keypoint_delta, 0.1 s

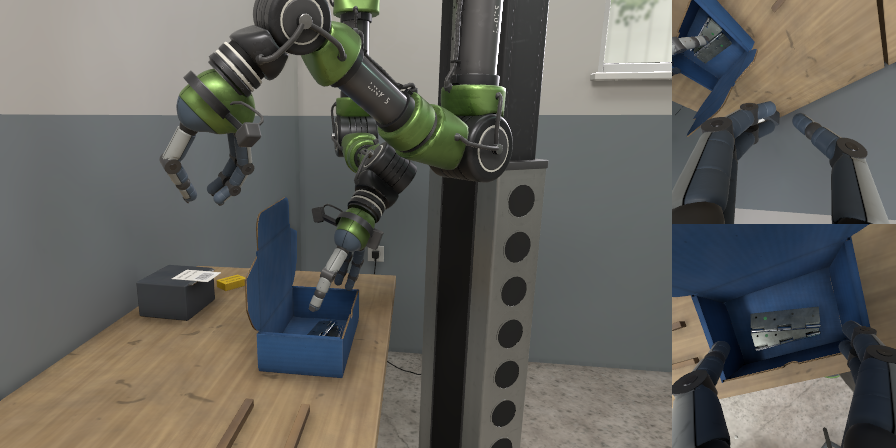R -8 296 785, -34 94 5, 35 7 94, 124, tips 0 -71 145, 12 70 147, -12 70 146. L -169 91 608, -28 91 32, -80 -3 -60, 18, tips 0 18 146, 12 -17 147, -12 -17 147. Base. Camera 396, 0 22 98, 100 0 0

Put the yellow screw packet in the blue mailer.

R497479511497496501501507485t500505500i500496500m500495500 L500500500504500503497500497i500501500m500500500 B500500500
